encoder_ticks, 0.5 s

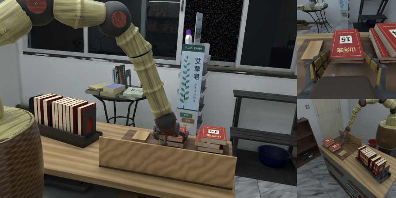R joints 55 54 33 69 108 42 -150, 610 -525 65, 80 -4 -59, -5 -100 0, 112. Torso joints 404. Base. Camera -595 -602 588, 95 15 -27, 17 -98 5
2676,2659,2419,2828,3271,2523,337,112,404,0,0,2048

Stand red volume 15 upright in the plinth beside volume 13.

2623,2640,2264,2911,2942,2355,703,103,404,0,0,2048
